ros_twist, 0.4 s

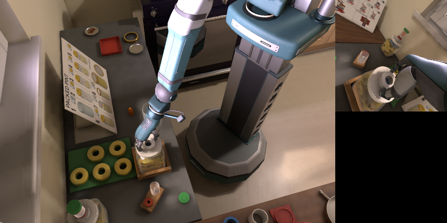R 638 19 946, 0 0 -100, 100 0 0, 37, tips 15 11 124, 15 83 126, 6 43 74. Base. Camera 868 432 1828, -36 -44 -82, -76 65 -2

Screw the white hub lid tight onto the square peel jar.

twist: {linear: {x: -0.001, y: -0.001, z: 0.008}, angular: {x: 0.00, y: 0.00, z: 0.00}}
gripper: {position: 0.037}
thumb: {thumb_x: 0.000, thumb_y: 0.000, thumb_z: 0.000}
index: {index_x: 0.000, index_y: 0.000, index_z: 0.000}
middle: {middle_x: 0.000, middle_y: 0.000, middle_z: 0.000}
cmd_vel: {linear: {x: 0.000, y: 0.000}, angular: {z: 0.000}}
